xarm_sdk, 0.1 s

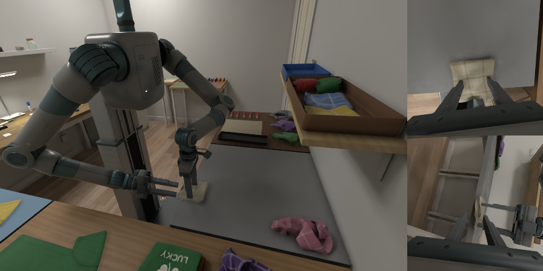R 249 -175 764, 93 25 -26, 25 6 97, 47. L 330 -164 775, 1 0 -100, 8 -100 0, 70. Camera 591 -769 1377, -27 85 -46, 96 28 -5
right.set_servo_cartesian([249.1, -175.2, 763.7, 104.9, -0.1, 105.0])
right.set_gripper_position(312)
left.set_servo_cartesian([329.5, -164.4, 774.7, 179.8, -0.4, 4.3])
left.set_gripper_position(466)

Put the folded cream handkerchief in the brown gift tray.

right.set_servo_cartesian([249.5, -174.1, 763.9, 104.9, -0.1, 105.0])
right.set_gripper_position(332)
left.set_servo_cartesian([328.1, -164.1, 771.9, 180.1, -0.2, 4.2])
left.set_gripper_position(467)
